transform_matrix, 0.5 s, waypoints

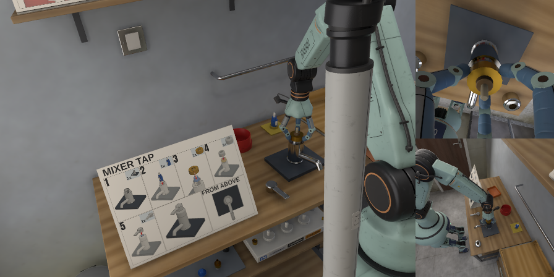R 446 -118 134, 1 0 -100, -19 -98 0, 45, tips 0 -31 147, 26 15 146, -27 15 147. Base. Camera -293 495 777, 78 -28 -56, -41 -91 -11
matrix: 0.982 -0.187 0.006 0.446 -0.187 -0.982 0.000 -0.118 0.006 -0.001 -1.000 0.134; gripper: 0.045; thumb: 0.000 -0.031 0.147; index: 0.026 0.015 0.146; middle: -0.027 0.015 0.147
base: 0.000 0.000 0.000

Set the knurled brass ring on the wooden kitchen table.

matrix: 0.973 -0.229 0.006 0.446 -0.229 -0.973 -0.001 -0.118 0.006 -0.001 -1.000 0.134; gripper: 0.026; thumb: 0.000 -0.010 0.138; index: 0.001 0.000 0.134; middle: -0.001 0.001 0.134
